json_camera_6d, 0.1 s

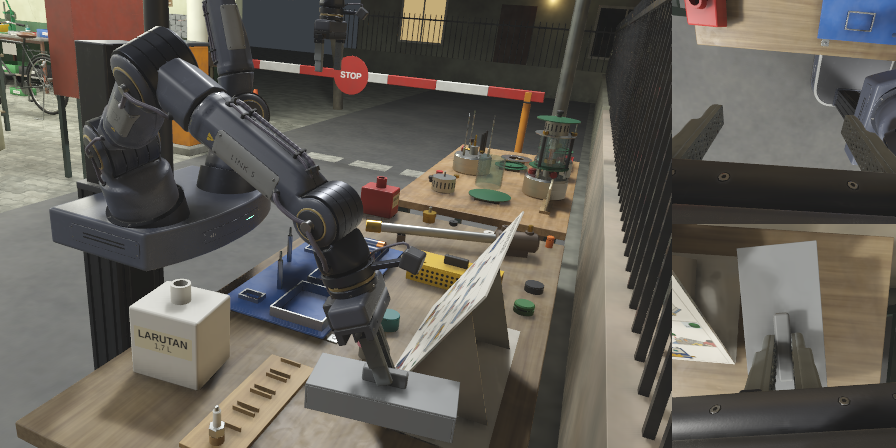R 63 193 721, 33 92 22, -27 31 -91, 13. L -21 -440 1530, -7 93 35, -43 29 -86, 110. Base. Camera 592, 7 -94 -35
{"right": {"position": [0.063, 0.193, 0.721], "rotation": [0.907, -0.239, -0.348, -0.268, 0.310, -0.912], "gripper": 0.013}, "left": {"position": [-0.021, -0.440, 1.530], "rotation": [0.902, 0.211, -0.377, -0.426, 0.286, -0.859], "gripper": 0.110}, "base": [0.000, 0.000, 0.000]}

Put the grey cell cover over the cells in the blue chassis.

{"right": {"position": [0.066, 0.129, 0.703], "rotation": [0.907, -0.237, -0.347, -0.267, 0.312, -0.912], "gripper": 0.008}, "left": {"position": [-0.021, -0.440, 1.529], "rotation": [0.902, 0.211, -0.377, -0.425, 0.284, -0.859], "gripper": 0.110}, "base": [0.000, 0.000, 0.000]}
